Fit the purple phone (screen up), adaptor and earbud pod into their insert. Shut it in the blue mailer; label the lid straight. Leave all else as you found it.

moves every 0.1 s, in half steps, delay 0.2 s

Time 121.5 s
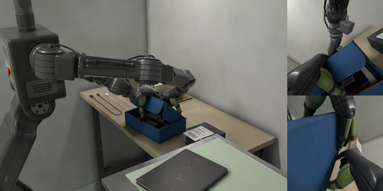C523 R533654579516598513436500577052t514501625i514592626m506544569r490541561l479540556e505578499 L508644567524595520428531438092t515505624i521398625m504398625r487400621l472402605e436610605

L498514506487500516500r500499500e508482512
Rr500500501 L497510503492500510500m500505500r500497500l500499499e502492505
Rm500500501 Li500503500m500503500e499500502
Li500502500m500503500
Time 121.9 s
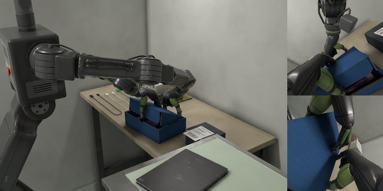C523 R533654579516598513436500577054t514499625i514594626m506544571r490541563l479540558e505578499 L509646567514598512425518436086t515506624i521405626m504404626r488403622l472402606e438605607

Lm501502501
Rr500500501 L497510503494498509500i500501500e501496503
Ri501502500l500500501 L498516504488498513500m501501500e506486507
L495520502484500517500i500501500m500502500e505486509
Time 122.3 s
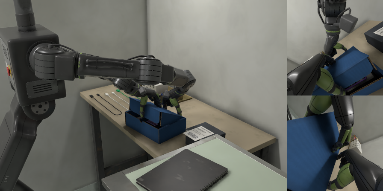C523 R533654579516598513436500577054t513499625i514594626m506544572r491541564l479540558e505578499 L508646567513599511425517436087t515506624i521404626m504403625r488401622l473404606e438605608

L489520500485500520500t500494502m500503501e503490508
R496500500t502499500m500500501 L484522496i500502501e501496503
Rt502500500i502500500 L483520493495498507500
Rm500500499l501500499 L480514490504500495500t500491502m500509502
